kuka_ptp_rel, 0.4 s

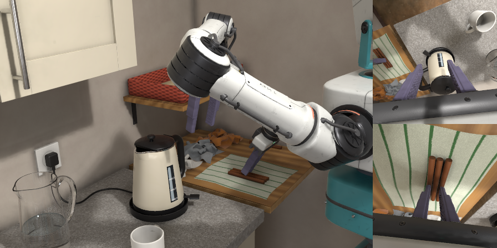R joints 26 4 -27 107 7 -100 20, 537 -94 31, 49 8 -87, -18 98 0, 20. L joints 146 50 -118 114 -65 85 -124, 426 229 309, 26 0 -97, -1 100 0, 60. Torso joints 404. Base. Camera -338 956 672, 71 -63 -33, -67 -74 -4

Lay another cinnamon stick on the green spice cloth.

R: PTP_REL {A1 1.49, A2 -0.07, A3 0.81, A4 0.82, A5 0.78, A6 -2.24, A7 -0.43}
